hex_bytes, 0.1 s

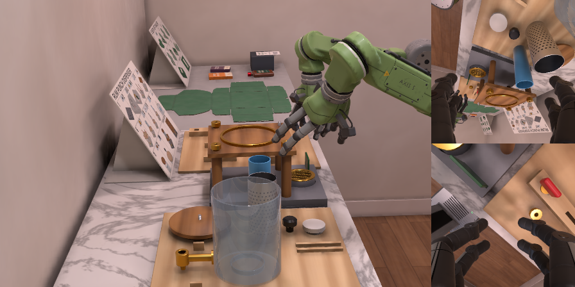R 259 597 1671, 1 100 -2, -71 2 70, 42, tips 18 -29 147, 18 29 146, -18 29 146, -18 -28 147. L 187 455 1231, -24 82 52, -91 0 -42, 126, tips 18 74 146, 18 -74 147, -18 -74 147, -18 74 146. Base. Camera 697, -1 35 94, 100 4 0

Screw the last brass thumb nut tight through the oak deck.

7F78AE83780B804990AAE800800800800800800800800800800800800800800800800800800000800800800800800800800800800800800800800800800
